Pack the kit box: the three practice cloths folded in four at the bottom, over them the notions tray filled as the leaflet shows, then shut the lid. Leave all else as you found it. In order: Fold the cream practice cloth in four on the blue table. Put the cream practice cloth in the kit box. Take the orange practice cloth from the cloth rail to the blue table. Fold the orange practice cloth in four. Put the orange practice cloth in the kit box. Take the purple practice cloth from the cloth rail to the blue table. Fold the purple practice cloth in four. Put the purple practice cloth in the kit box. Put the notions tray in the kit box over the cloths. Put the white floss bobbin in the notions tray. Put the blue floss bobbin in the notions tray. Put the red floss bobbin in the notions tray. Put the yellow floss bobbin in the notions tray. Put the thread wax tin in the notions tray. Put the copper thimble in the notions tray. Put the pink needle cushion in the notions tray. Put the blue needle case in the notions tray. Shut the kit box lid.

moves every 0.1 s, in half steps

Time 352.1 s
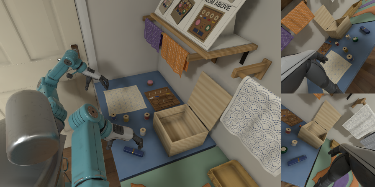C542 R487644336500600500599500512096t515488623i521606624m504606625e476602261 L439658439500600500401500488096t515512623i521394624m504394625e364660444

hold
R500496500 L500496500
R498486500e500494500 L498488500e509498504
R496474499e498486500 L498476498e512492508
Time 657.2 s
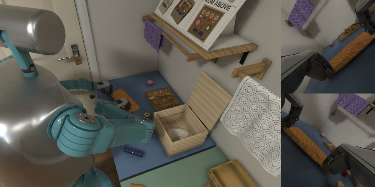C542 R480695431525594523571466562000t514544623i521554625m502550623e505645357 L450695469527594521427534441000t516456623i521445625m503449623e346656438

Rt501497500i500501499m502507501 L496500501t500504500i500500499m501494501
R499502494t501494502i499502500m501506502 L494500499t500508502i500499500m500494502
R497500495t500486502i498508500m501512502 L493500497t500515502i501492500m500489502
R495500495t500491501i499505500m500505501 L495500495t499510501i500495500m500495501
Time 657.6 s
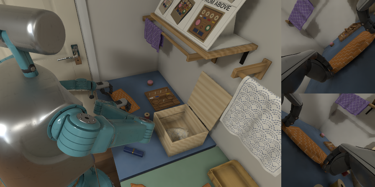C542 R480695430526594522571466562005t515537624i521557625m504558625e504645356 L449695469527594521427534441007t515464624i521442625m504441625e345656437

Rt500491500i500507500m500507500 Lt500509500i500492500m500493500
R498502498i501505500m500505500 L500498498t500504500i500496500
Rm500504500 Lm500497500
Ri500502500 L500500498
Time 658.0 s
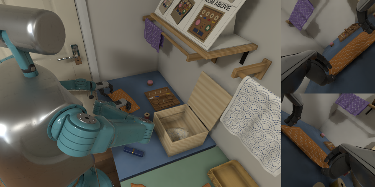C542 R479695430526594522571466562021t515529624i521565625m504565626e504646356 L448695468527594521427534442022t515472624i521435625m504435625e344656437

hold
hold
hold
R493494495497498505500t500499500m500501500 L495496495497500505500i500499500m500499500
R486486491492494510500t500497500i500502500m500503500 L490488490494500509500t500501500i500498500
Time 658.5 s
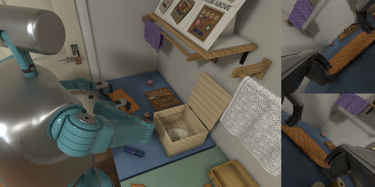C542 R478694429524595521571468563022t515528624i521565625m504566626e504646356 L448694467525595520426532441023t515472625i521434625m504434625e344656437

R490472492488488513500t500496500i500504500m500503500 L490474490490498512500m500499500
R498460498486484513500t500498500i500503500e533468499 L494464491490496512500t500502500m500499500
R505454503488482511500t500495500i500505500m500505500e537462500 L497458497492496510500t500501500m500499500
R508454507490478508500t500498500i500502500m500502500 L498458498493494508500t500501500i500499500m500499500
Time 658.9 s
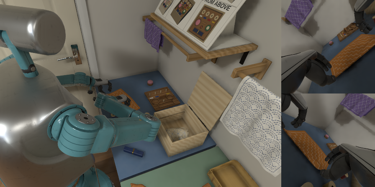C542 R477686428513598515565480574032t515524624i521571625m504571626e510640356 L446687466517597515425523437025t515473624i521433625m504433625e346653442

R512458508491474506500t500493500i500507500m500507500 L498462502495492505500m500499500
R516462509493470504500t500498500i500502500m500502500 L499466506498492502500t500501500m500499500
R519466510495466503500t500493500i500506500m500506500 L498470511498492502500
R521468512495466503500t500498500i500501500m500502500 L495474515498492502500t500501500i500499500m500499500
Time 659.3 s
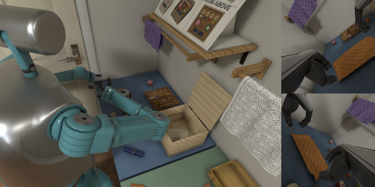C542 R480679430508599512546486587043t515518624i521576625m504576626e518633353 L445680467514598514429520433027t515474624i521432625m504432625e349653444

R528470515495466503500t500493500i500506500m500507500 L496476521498492502500
R532472516495466503500t500498500i500502500m500501500e536452478 L496478528498492502500t500501500i500499500m500499500
R536476517497466503500t500493500i500506500m500506500e532452479 L495484532498492502500
R539480518497468503500t500498500i500502500m500501500 L495488532498492502500
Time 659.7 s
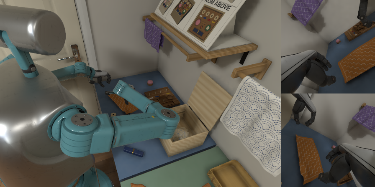C542 R487673433503599510524489597053t515513624i521581625m504581626e525623348 L444676473512598513432518428029t515475624i521431625m504431625e350651447

R532486516497474503500t500493500i500507500m500507500 L496492528500492500500
R523490511498482502500t500492500i500508500m500508500 L496496521
R511496506 L499498513500498500500
R507498503500498500500
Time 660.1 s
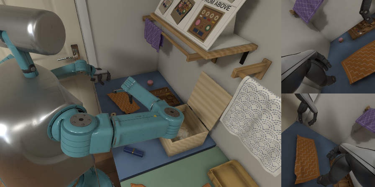C542 R491671435501600509513491599068t515505624i521589625m504589626e528619346 L444675477512598513435518426029t515475624i521431625m504431625e351650448

L500500500
hold
hold
R493504508498492500500t500499500i500501500m500501500
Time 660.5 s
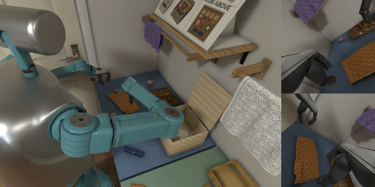C542 R491671436501600509513491599069t515505624i521589625m504589626e528619346 L444675477512598513435518426029t515475624i521431625m504431625e351650448

R487508515498484500500t500497500i500503500m500503500
R481512525498474498500i500503500
R476516530498468498500
R475520534496466501500t500497500i500503500m500503500
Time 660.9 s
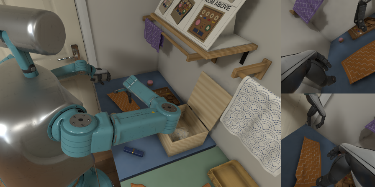C542 R487674441500600507493493600075t515502624i521592625m504592626e526618350 L444675477512598513435518426029t515475624i521431625m504431625e351650448

R475522534496466501500
R476526532498466500500t500496500i500504500m500504500
R476528532498466500500
R476530532498466498500t501496500i500504500m500504500
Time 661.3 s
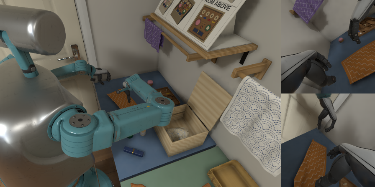C542 R482680448498600504469496595084t515497624i521596625m504596626e521618358 L444675477512598513435518426029t515475624i521431625m504431625e351650448

R474530532498466498500i500502500e466502544
R472534533498466498500
R473536534498466498500
R477544527498470498500
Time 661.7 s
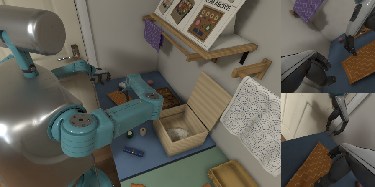C542 R476687455499600501446498584088t515495624i521598625m504598626e513620368 L444675477512598513435518426029t515475624i521431625m504431625e351650448

R485548517498476498500
R493544508500486498500
R498534502
R500518500
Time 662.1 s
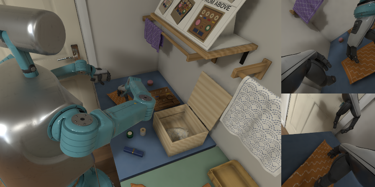C542 R475696456499600500439499580088t515495624i521598625m504598626e505627371 L444675477512598513435518426029t515475624i521431625m504431625e351650448

hold
hold
hold
hold
R500504500
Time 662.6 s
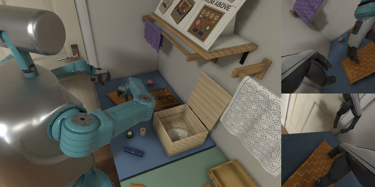C542 R475696456500600501439499580088t515495624i521598625m504598626e505627371 L444675477512598513435518426029t515475624i521431625m504431625e351650448

R500506500
R500508500
R500508500
R500508500
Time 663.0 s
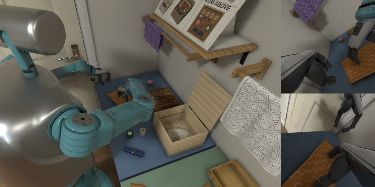C542 R475697456499600501440499580088t515495624i521598625m504598626e504628371 L444675477512598513435518426029t515475624i521431625m504431625e351650448

R500508500
hold
hold
R502508498t499501500m501501500
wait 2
Rt499504500i500498500m500498500
Rt500512502i500493501m500496500
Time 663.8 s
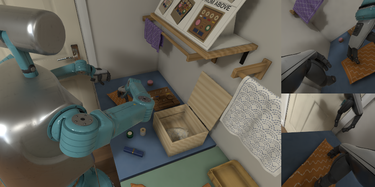C542 R475698456499600501440499580086t515496624i521597626m504598625e504628371 L444675477512598513435518426029t515475624i521431625m504431625e351650448

Rt500524501i499486501m500492500
Rt501529500i499483501m500489500
Rt501528499i500485500m500490500
Rt502521497i500488499m500491500
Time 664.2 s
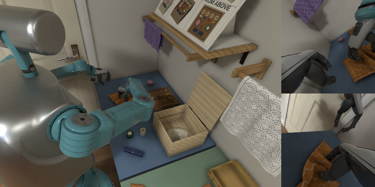C542 R475697456500600501440500580045t515522625i521579627m504586625e504628372 L444675476512598513435518426029t515475624i521431625m504431625e351650448

Rt501511497i500491498m500491499
R500508498t500499499i500499499m500497500
R502506498t499483501i500509500m500505500
Rt499476502i501515501m500510501
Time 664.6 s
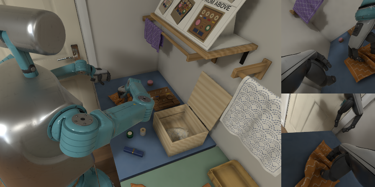C542 R474698456499600501440499580046t515521624i521580626m504584625e504628372 L444675477512598513435518426029t515475624i521431625m504431625e351650448

Rt499477501i501515500m500509501
Rt500481500i501509499m500505500
Rt500486499i500503499
Ri499500500
